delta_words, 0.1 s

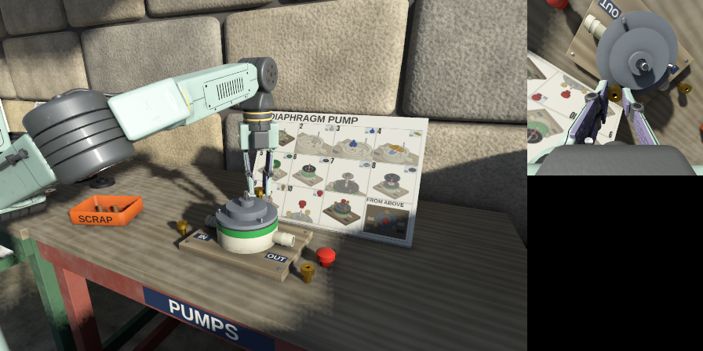R -14 250 653, 0 100 0, -98 0 -18, 22. Base. Camera 372, 0 33 95, 100 1 0

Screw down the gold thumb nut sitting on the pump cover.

R right 1 cw 31 close 6 B500500500
